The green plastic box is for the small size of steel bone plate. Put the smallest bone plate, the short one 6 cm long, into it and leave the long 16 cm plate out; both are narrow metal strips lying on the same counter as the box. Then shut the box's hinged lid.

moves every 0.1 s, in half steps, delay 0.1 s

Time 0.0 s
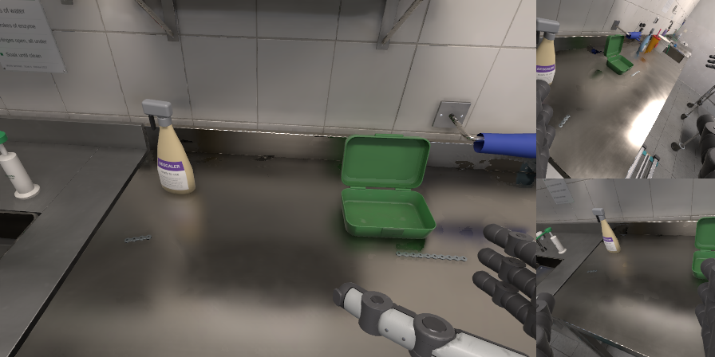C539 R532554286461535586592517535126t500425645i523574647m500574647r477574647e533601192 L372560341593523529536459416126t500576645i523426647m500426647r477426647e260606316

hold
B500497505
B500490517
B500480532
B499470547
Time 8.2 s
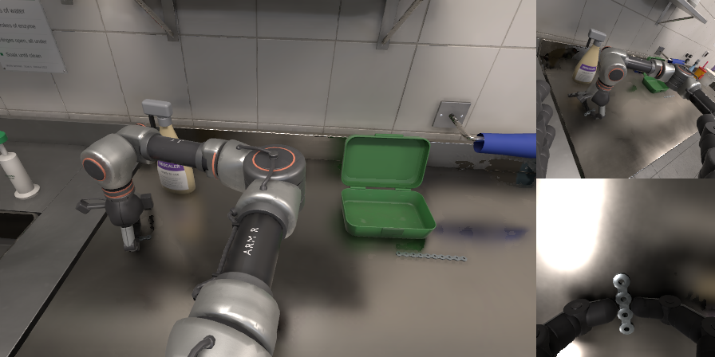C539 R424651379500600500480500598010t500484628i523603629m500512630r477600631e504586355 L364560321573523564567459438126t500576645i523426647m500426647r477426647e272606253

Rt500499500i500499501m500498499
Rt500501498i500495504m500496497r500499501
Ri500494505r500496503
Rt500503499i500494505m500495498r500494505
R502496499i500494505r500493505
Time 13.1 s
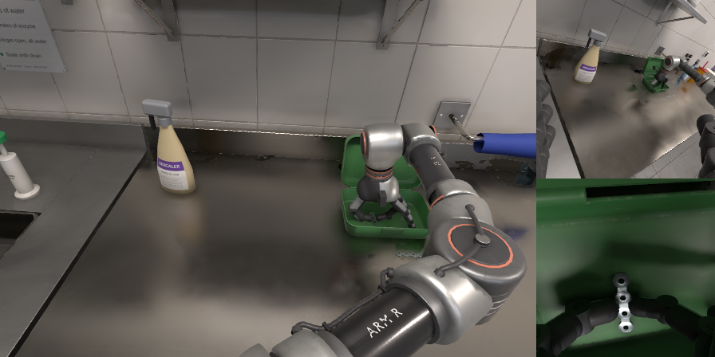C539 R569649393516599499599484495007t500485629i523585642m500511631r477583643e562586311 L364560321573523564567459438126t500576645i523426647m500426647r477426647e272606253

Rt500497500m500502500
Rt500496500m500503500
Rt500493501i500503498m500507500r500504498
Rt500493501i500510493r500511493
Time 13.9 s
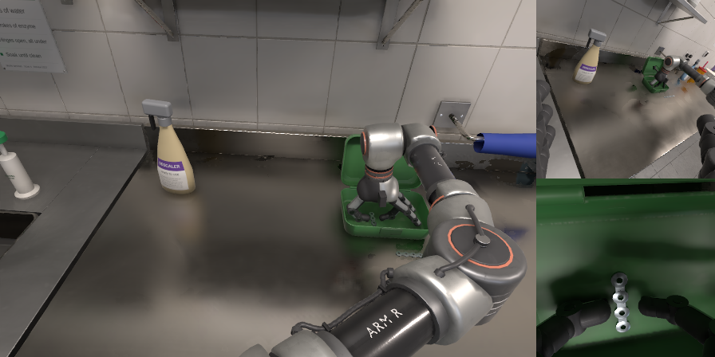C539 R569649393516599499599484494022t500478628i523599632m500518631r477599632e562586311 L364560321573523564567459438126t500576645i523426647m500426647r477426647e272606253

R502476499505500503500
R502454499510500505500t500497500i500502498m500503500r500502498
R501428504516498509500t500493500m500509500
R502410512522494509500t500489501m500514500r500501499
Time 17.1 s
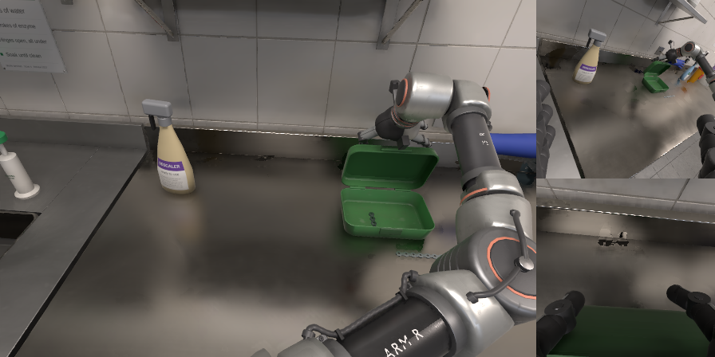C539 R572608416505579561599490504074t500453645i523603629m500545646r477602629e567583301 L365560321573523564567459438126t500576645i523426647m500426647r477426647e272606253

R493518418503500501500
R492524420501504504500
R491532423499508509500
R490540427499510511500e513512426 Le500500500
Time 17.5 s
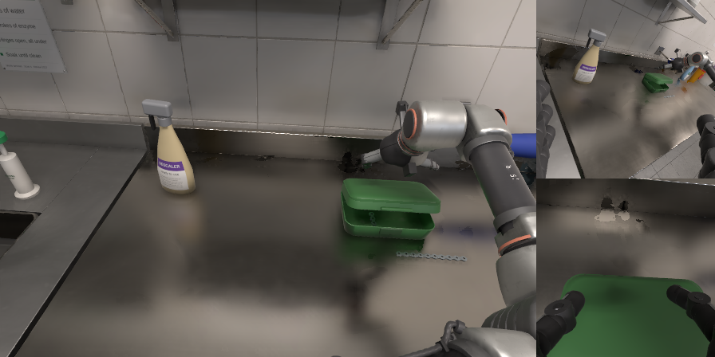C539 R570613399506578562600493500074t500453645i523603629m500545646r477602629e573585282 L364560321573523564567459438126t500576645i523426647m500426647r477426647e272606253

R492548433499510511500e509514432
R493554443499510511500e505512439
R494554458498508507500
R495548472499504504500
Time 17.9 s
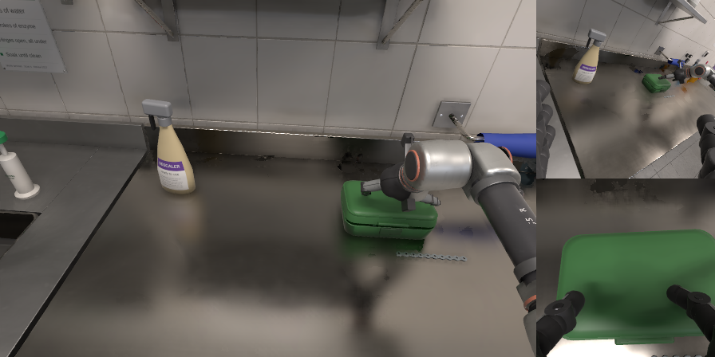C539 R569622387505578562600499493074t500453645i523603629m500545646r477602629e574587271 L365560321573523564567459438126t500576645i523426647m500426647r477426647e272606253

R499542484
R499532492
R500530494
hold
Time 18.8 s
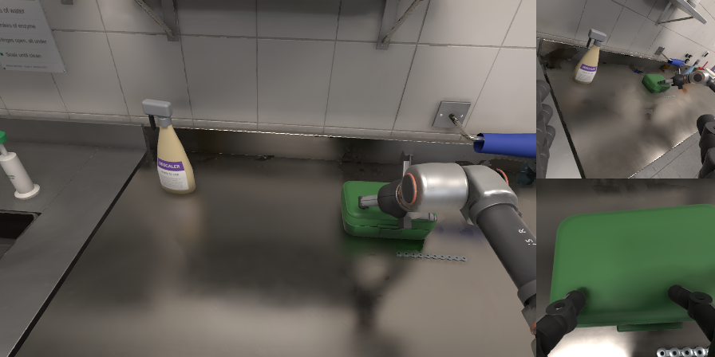C539 R568628384505578563600500492074t500454645i523603629m500546646r477602629e575587265 L364560320573522564567459438126t500576645i523426647m500426647r477426647e272606253

R501434485500500500500t500492500m500506501e500498494
R496410463504500499500t500488500m500513500e500500475
R490412440508500499500t500485500m500517499e498506450
R490428425510500499500e494508432
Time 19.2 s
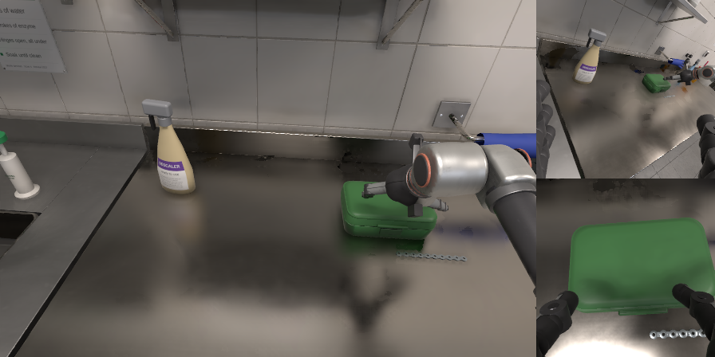C539 R567611376505576564600500492096t500443645i523603629m500556648r477602629e575587259 L364560321573523564567459438126t500576645i523426647m500426647r477426647e272606253

R492448433508500499500e493512437
R493464449506500500500e493506454
R495482474
R497494492
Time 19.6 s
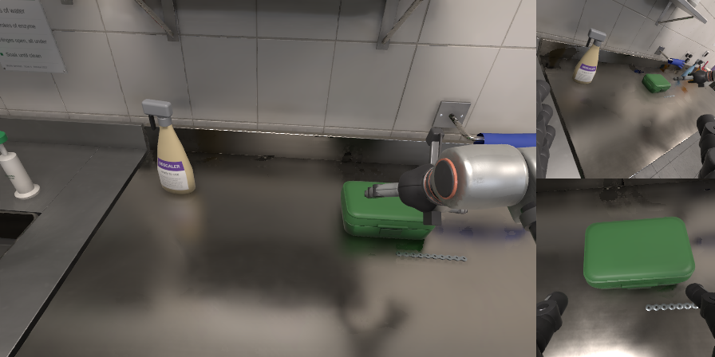C539 R566602365506573568600499492108t500437645i523603629m500563647r477602629e573589248 L365559321573522564567459438126t500576645i523426647m500426647r477426647e272605253

hold
hold
hold
hold
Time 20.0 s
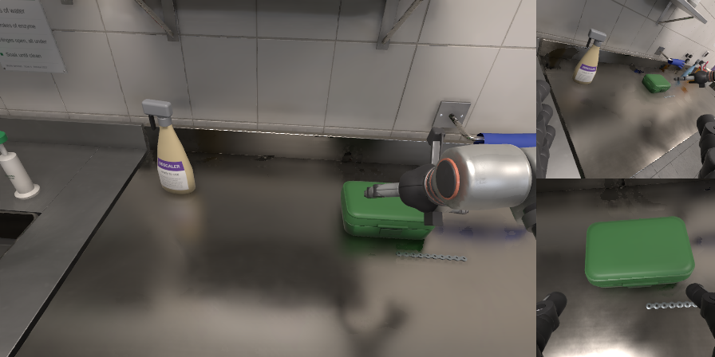C539 R566603365506573568600500492109t500436645i523603629m500563647r477602629e573589248 L365560321573523564567459438126t500576645i523426647m500426647r477426647e272606253

hold
hold
hold
hold
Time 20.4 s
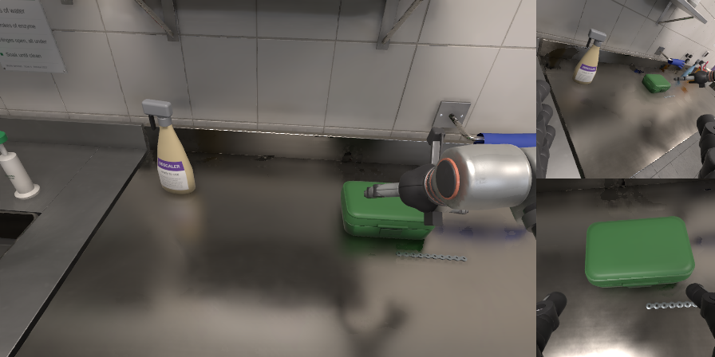C539 R566603365506573568600500492109t500436645i523603629m500563647r477602629e573589248 L364560321573523564567459438126t500576645i523426647m500426647r477426647e272606253

hold
hold
hold
hold
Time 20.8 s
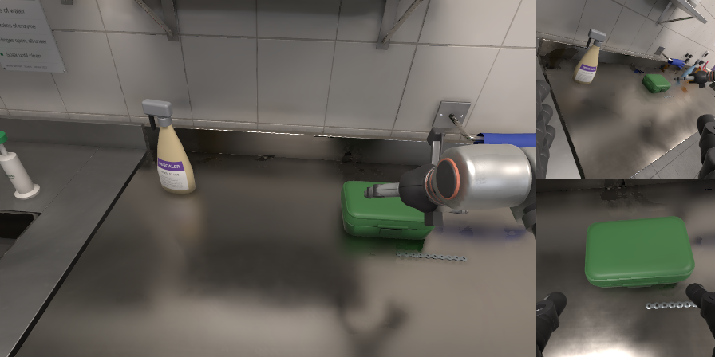C539 R566603365506573568600500492109t500436645i523603629m500563647r477602629e573589248 L364560321573523564567459438126t500576645i523426647m500426647r477426647e272606253

done
